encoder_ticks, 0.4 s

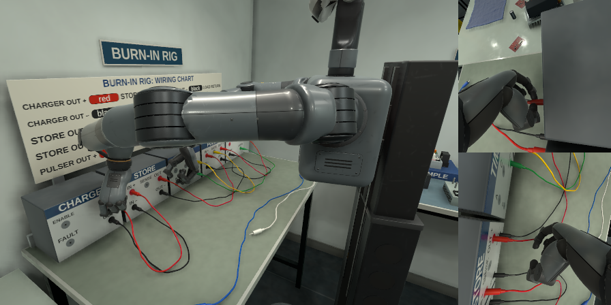R joints 78 42 -79 89 -94 73 16, 537 30 122, 47 53 -71, -50 -50 -71, 12, tips 17 26 107, 26 67 109, 6 44 74, -13 40 67. L joints 81 52 -90 68 -91 77 -38, 643 191 95, 24 -40 -88, 23 -86 46, 0, tips 16 -35 107, 25 -56 108, 6 -45 63, -14 -43 56. Torso joints 672. Base. Camera 130 707 495, 27 -90 -33, -96 -29 0
2937,2523,1154,3062,982,2874,2229,12,17,26,107,26,67,109,6,44,74,-13,40,67,2972,2642,1021,2825,1007,2920,1618,0,16,-35,107,25,-56,108,6,-45,63,-14,-43,56,672,0,0,2048

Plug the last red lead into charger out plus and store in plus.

2936,2523,1154,3059,982,2873,2225,13,17,25,107,26,67,109,6,44,74,-13,40,67,3025,2546,963,2784,915,2987,1721,0,21,-54,98,23,-37,94,6,-45,63,-13,-43,56,672,0,0,2048
